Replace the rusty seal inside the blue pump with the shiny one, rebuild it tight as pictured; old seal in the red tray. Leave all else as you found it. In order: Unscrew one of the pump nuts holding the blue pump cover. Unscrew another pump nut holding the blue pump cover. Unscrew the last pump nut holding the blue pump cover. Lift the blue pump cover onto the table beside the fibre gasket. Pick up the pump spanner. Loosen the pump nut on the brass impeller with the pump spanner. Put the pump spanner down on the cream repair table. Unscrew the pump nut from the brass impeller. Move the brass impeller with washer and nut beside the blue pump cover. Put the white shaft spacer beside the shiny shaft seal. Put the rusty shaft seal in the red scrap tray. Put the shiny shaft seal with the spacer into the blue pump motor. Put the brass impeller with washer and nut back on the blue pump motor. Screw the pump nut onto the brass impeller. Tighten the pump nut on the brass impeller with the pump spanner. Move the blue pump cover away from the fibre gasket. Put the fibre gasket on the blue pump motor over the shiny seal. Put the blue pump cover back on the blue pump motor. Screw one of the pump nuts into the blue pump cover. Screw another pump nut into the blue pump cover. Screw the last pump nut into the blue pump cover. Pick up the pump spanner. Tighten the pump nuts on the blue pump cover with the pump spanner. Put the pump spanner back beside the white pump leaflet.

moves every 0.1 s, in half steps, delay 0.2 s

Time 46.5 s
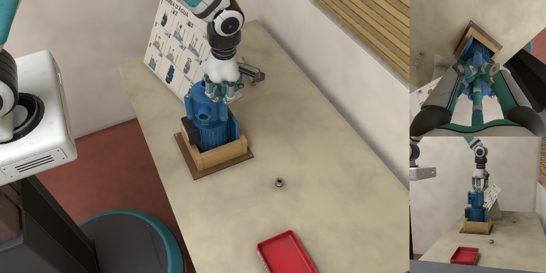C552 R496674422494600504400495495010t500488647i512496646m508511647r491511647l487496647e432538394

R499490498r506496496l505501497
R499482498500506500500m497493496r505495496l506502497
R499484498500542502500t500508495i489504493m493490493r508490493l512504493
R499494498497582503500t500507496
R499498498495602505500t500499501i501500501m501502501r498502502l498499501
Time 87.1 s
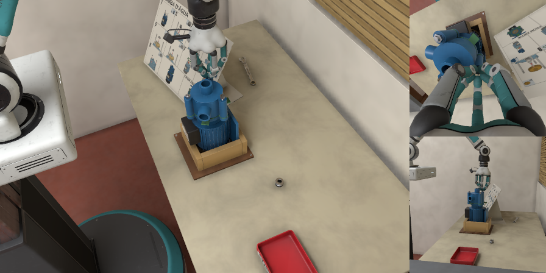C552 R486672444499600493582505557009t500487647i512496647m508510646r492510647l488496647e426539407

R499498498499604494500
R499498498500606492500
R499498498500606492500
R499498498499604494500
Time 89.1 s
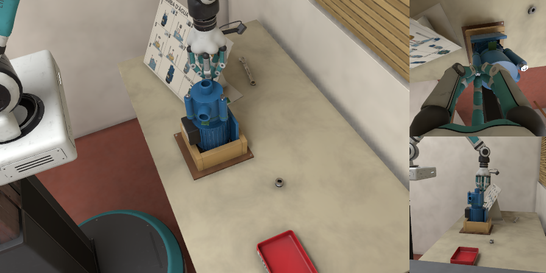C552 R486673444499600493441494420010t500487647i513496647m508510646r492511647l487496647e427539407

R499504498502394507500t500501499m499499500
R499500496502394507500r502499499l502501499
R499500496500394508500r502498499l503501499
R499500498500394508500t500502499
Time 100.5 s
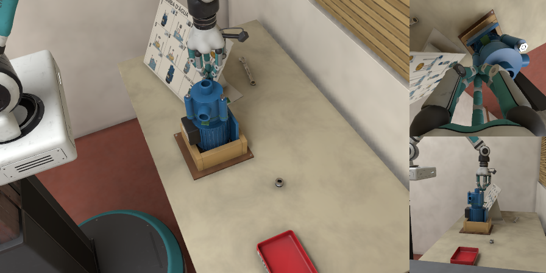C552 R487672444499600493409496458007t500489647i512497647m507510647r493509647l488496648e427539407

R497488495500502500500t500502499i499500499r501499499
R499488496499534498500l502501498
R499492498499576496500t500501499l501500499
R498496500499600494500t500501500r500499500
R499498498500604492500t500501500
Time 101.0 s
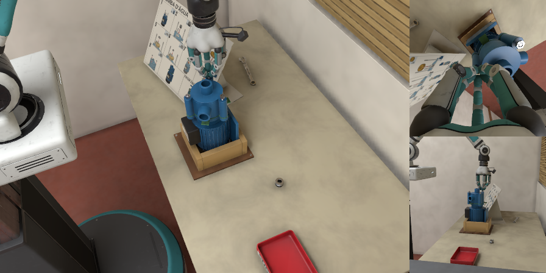C552 R486671444499600493406497467007t500489647i512497647m507510647r494509647l488496647e426538406

R499498498500604492500t500501500
R499498498499604494500
R499498498499604494500
R499498498498604493500
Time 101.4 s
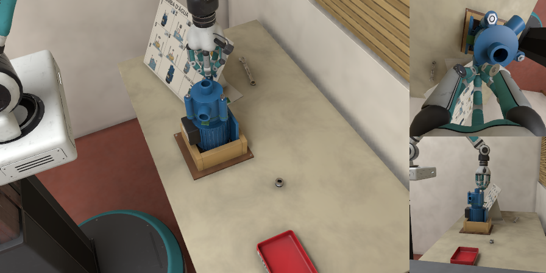C552 R486671444499600493409502541007t500489647i512496647m507510647r493509647l488496647e426538406

R499498498498606493500
R500498498500606492500
R499498496500604492500
R499498496499604494500
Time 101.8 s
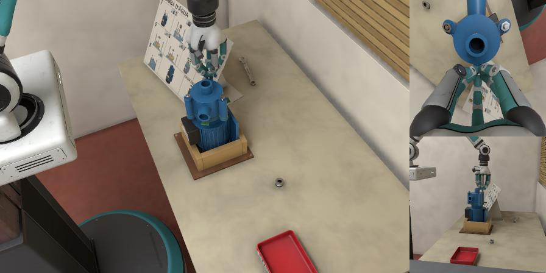C552 R486670444499600493464506593007t500489647i512496647m507510647r493509647l488496647e426538406

R499498498499604494500
R499498498499604494500
R499498498499604494500
R499498498500604492500
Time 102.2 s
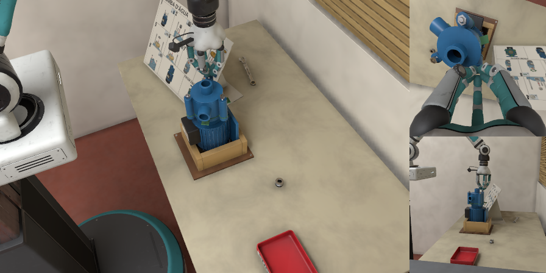C552 R486670444499600493540507591007t500489647i512496647m507510647r493509647l488496647e426538406

R499498498498604491500
R499498498499604494500
R500498498499606494500
R501498496499606494500
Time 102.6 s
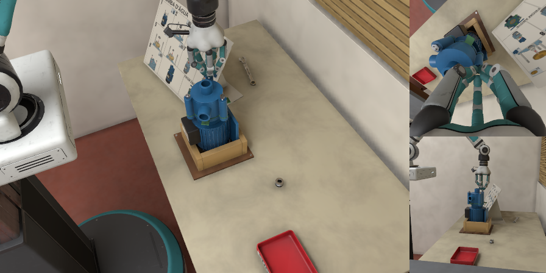C552 R486670444499600493593503537007t500489647i512496647m507510647r493509647l488496647e425538406

R499498496500604492500
R497498497500604492500
R499498498499604494500
R499498498499604494500
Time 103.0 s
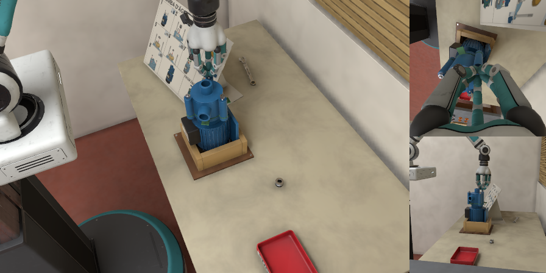C552 R487670444499600493592498460007t500489647i512496647m507510647r493509647l488496647e426538406

R499498498498604493500
R499498498498604491500
R499498498500604492500
R499498498500606492500
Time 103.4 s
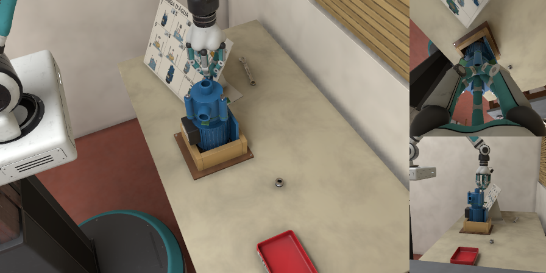C552 R486670444499600493538494408007t500489647i512496647m507510647r493509647l488496647e426538406

R499498496499606494500
R499498498499600494500
R499498498499564496500
R499498498499524498500
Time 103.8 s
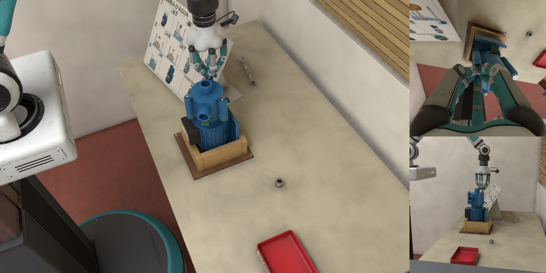C552 R486670444499600493461493408007t500489647i512496647m507510647r493509647l488496647e426538406

hold
hold
R499508498
R499514498502492500500
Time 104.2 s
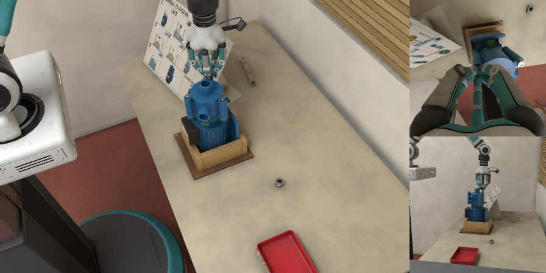C552 R486670444499600493436494423007t500489647i512496647m507510647r493509647l488496647e426538406

R499510498501458502500
R499504496501418506500
R499502496501398506500
R497502495501394506500
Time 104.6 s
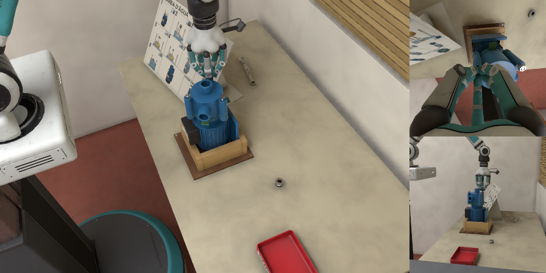C552 R486672445499600493447494416007t500489647i512497647m507510647r493509647l488496647e426539407

R497502495500394508500r502499499
R499502496500394508500
R499502496502394509500
R497502495502394509500
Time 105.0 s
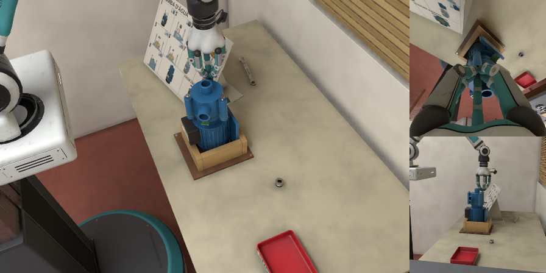C552 R486672444499600493520493402007t500489647i512496647m507510647r493509647l488496647e426539407

R497502495501396506500r502499498
R499502498501396506500
R499502498500394508500
R499502496500394508500r502498499
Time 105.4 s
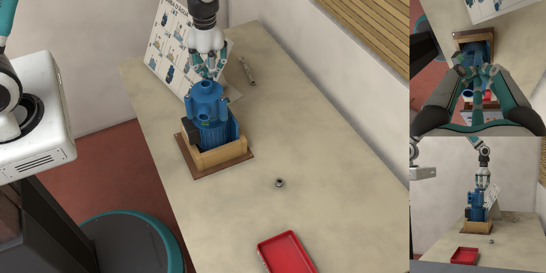C552 R486672444499600493583497444007t500489647i512496647m507510647r493509647l488496647e426539407

R499502496502394509500t500501499m499498499
R497502495502394509500
R497502497501394506500t500501499m498498499r503498499
R499502498501394506500
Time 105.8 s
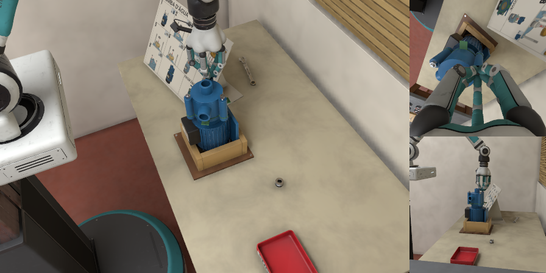C552 R487672444499600493598502519007t500489647i512496647m507510647r493509647l488496647e427539407

R499502498500394508500m498497499
R499502496500394508500m499498500
R497502495502394507500
R497502495502394507500m498499499
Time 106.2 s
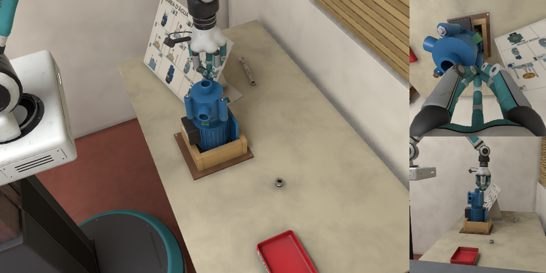C552 R487672444499600493556506582007t500488647i512496647m507509647r493509647l488496647e427539407

R497502495500394508500
R497502497500394508500t500502499
R497502497500394508500m498498498
R499502496501394506500
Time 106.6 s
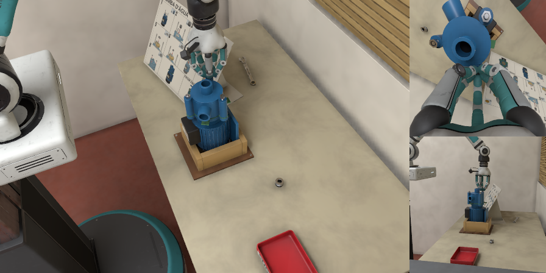C552 R487672444499600493482506598007t500488647i512496647m507510647r493509647l488496647e427539407

R499502496501394506500m499499499
R497502495501396506500l502501500
R497502495500396508500
R499502496500394508500t500502500
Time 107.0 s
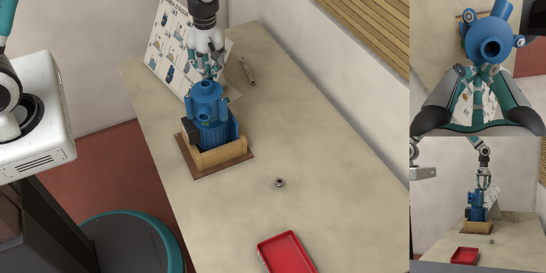C552 R487672445499600493418503557007t500489646i512496647m508510647r494509647l488496647e427539407

R499502496502394509500l502501499
R497502495502404507500
R497502495501442504500t500502499
R497504495500478502500l502501499
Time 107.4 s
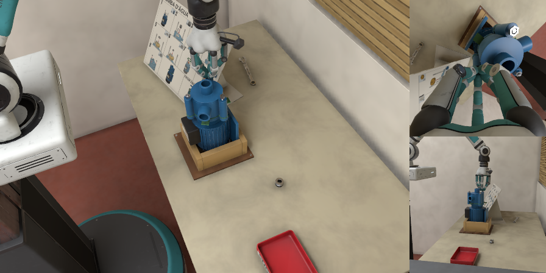C552 R487672445499600493401498483007t500489647i512496647m508510647r494509647l489496647e427539407

hold
hold
R497482495l502501498
R497464495500504500500t500500499i500500499m500500499r501499498l501501498
